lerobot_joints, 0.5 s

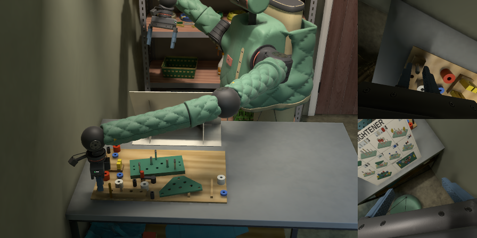R joints 139 41 -102 127 -67 67 -135, 549 -21 329, 33 27 -90, 64 -77 0, 110. L joints 102 35 -113 47 108 -85 -10, 1032 481 51, 0 0 -100, -33 -95 0, 26. Torso joints 444. Base. Camera 1322 1781 1140, -36 -77 -53, -90 44 -2
{"right_j1.pos": 138.9, "right_j2.pos": 40.8, "right_j3.pos": -102.2, "right_j4.pos": 127.4, "right_j5.pos": -67.3, "right_j6.pos": 66.9, "right_j7.pos": -134.6, "right_grip.pos": 100, "left_j1.pos": 102.2, "left_j2.pos": 35.3, "left_j3.pos": -112.8, "left_j4.pos": 47.4, "left_j5.pos": 107.8, "left_j6.pos": -84.9, "left_j7.pos": -9.5, "left_grip.pos": 23, "t1.pos": 443.9, "forward.pos": 0.0, "left.pos": 0.0, "turn_left.pos": 0.0}

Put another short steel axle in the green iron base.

{"right_j1.pos": 138.9, "right_j2.pos": 40.8, "right_j3.pos": -102.2, "right_j4.pos": 127.5, "right_j5.pos": -67.3, "right_j6.pos": 66.9, "right_j7.pos": -134.5, "right_grip.pos": 100, "left_j1.pos": 102.6, "left_j2.pos": 35.3, "left_j3.pos": -112.6, "left_j4.pos": 47.4, "left_j5.pos": 107.7, "left_j6.pos": -85.4, "left_j7.pos": -9.5, "left_grip.pos": 0, "t1.pos": 444.0, "forward.pos": -0.1, "left.pos": 0.0, "turn_left.pos": 0.0}
